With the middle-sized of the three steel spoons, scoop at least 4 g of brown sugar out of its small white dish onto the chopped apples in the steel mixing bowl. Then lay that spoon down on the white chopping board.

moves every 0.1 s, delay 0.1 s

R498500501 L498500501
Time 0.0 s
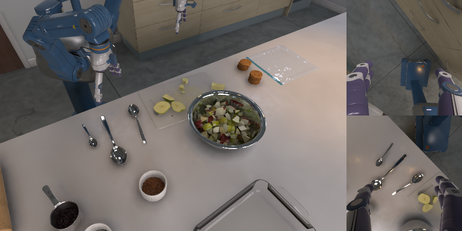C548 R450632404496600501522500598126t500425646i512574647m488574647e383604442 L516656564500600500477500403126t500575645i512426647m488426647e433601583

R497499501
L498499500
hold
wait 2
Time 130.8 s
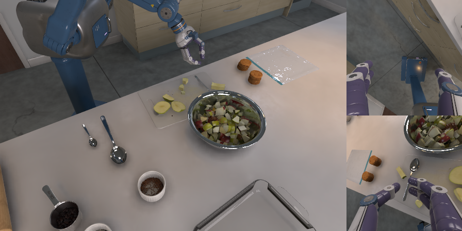C548 R534640458556582487436533430016t500483646i512516646m488516647e420568482 L516617564500600500477500403126t500575645i512426647m488426647e432561583

done
